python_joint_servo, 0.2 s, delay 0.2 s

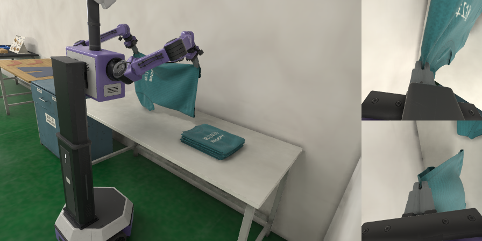R joints 148 57 48 102 -63 -74 -30, 596 -303 459, 62 1 -79, -79 -2 -62, 4. L joints 96 63 112 104 -73 -105 -17, 589 305 457, 62 1 -79, -79 -1 -62, 4. Torso joints 829. Base. Camera -655 -1222 696, 72 58 -38, 65 -75 9
right.servo_j([2.581, 0.990, 0.842, 1.783, -1.093, -1.300, -0.532])
right.gripper.move(0.004)
left.servo_j([1.673, 1.094, 1.957, 1.817, -1.269, -1.838, -0.297])
left.gripper.move(0.004)
torso.move(0.829)
base.move(0.000, 0.000, 0.000)

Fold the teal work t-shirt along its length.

right.servo_j([2.634, 1.061, 0.785, 1.903, -1.035, -1.396, -0.473])
right.gripper.move(0.003)
left.servo_j([1.680, 1.177, 1.910, 1.930, -1.139, -1.909, -0.218])
left.gripper.move(0.002)
base.move(0.000, 0.000, 0.001)
